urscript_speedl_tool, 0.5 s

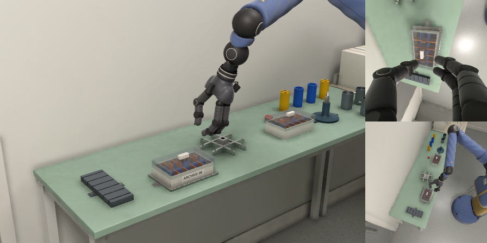R 66 599 1459, -36 93 8, 54 28 -79, 35, tips 0 -29 177, 15 28 178, -15 29 178. Base. Camera 794, 0 37 93, 100 1 0

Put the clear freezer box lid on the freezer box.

halt
